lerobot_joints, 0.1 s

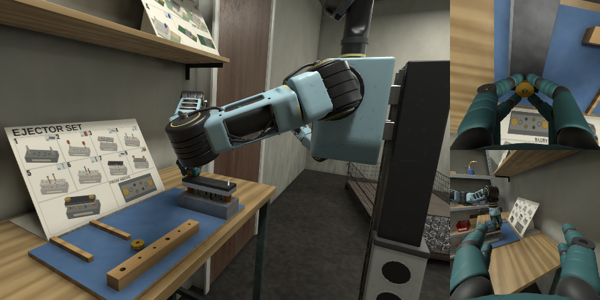R joints 11 30 33 100 -71 92 -147, 473 -320 1157, 46 89 -7, 89 -46 2, 112, tips 19 -66 131, 19 66 131, -19 66 131, -19 -66 131. L joints 62 31 -63 99 -112 104 157, 474 115 984, 0 0 -100, -14 99 0, 4, tips 19 10 131, 19 -11 131, -19 -13 131, -19 12 131. Torso joints 755. Base. Camera 5 774 1226, 46 -87 -20, -88 -47 4
{"right_j1.pos": 10.9, "right_j2.pos": 29.9, "right_j3.pos": 32.6, "right_j4.pos": 100.2, "right_j5.pos": -71.5, "right_j6.pos": 91.7, "right_j7.pos": -147.0, "right_grip.pos": 100, "right_thumb_x.pos": 18.6, "right_thumb_y.pos": -65.8, "right_thumb_z.pos": 131.2, "right_index_x.pos": 18.6, "right_index_y.pos": 65.7, "right_index_z.pos": 131.2, "right_middle_x.pos": -18.6, "right_middle_y.pos": 65.7, "right_middle_z.pos": 131.2, "right_ring_x.pos": -18.6, "right_ring_y.pos": -65.7, "right_ring_z.pos": 131.2, "left_j1.pos": 62.4, "left_j2.pos": 31.2, "left_j3.pos": -62.8, "left_j4.pos": 98.6, "left_j5.pos": -112.2, "left_j6.pos": 104.3, "left_j7.pos": 156.9, "left_grip.pos": 4, "left_thumb_x.pos": 18.9, "left_thumb_y.pos": 9.7, "left_thumb_z.pos": 131.2, "left_index_x.pos": 18.6, "left_index_y.pos": -10.7, "left_index_z.pos": 131.5, "left_middle_x.pos": -18.6, "left_middle_y.pos": -13.2, "left_middle_z.pos": 131.2, "left_ring_x.pos": -18.6, "left_ring_y.pos": 12.0, "left_ring_z.pos": 131.3, "t1.pos": 755.5, "forward.pos": 0.0, "left.pos": 0.0, "turn_left.pos": 0.0}

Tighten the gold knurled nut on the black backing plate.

{"right_j1.pos": 10.9, "right_j2.pos": 29.9, "right_j3.pos": 32.6, "right_j4.pos": 100.2, "right_j5.pos": -71.4, "right_j6.pos": 91.8, "right_j7.pos": -147.0, "right_grip.pos": 100, "right_thumb_x.pos": 18.6, "right_thumb_y.pos": -65.8, "right_thumb_z.pos": 131.2, "right_index_x.pos": 18.6, "right_index_y.pos": 65.7, "right_index_z.pos": 131.2, "right_middle_x.pos": -18.6, "right_middle_y.pos": 65.7, "right_middle_z.pos": 131.2, "right_ring_x.pos": -18.6, "right_ring_y.pos": -65.7, "right_ring_z.pos": 131.2, "left_j1.pos": 64.9, "left_j2.pos": 32.3, "left_j3.pos": -66.1, "left_j4.pos": 98.5, "left_j5.pos": -109.9, "left_j6.pos": 102.1, "left_j7.pos": 123.9, "left_grip.pos": 0, "left_thumb_x.pos": 18.8, "left_thumb_y.pos": 4.1, "left_thumb_z.pos": 128.2, "left_index_x.pos": 18.6, "left_index_y.pos": -1.6, "left_index_z.pos": 126.9, "left_middle_x.pos": -18.6, "left_middle_y.pos": -3.6, "left_middle_z.pos": 127.2, "left_ring_x.pos": -18.6, "left_ring_y.pos": 3.9, "left_ring_z.pos": 127.2, "t1.pos": 755.5, "forward.pos": -0.1, "left.pos": 0.2, "turn_left.pos": 0.0}
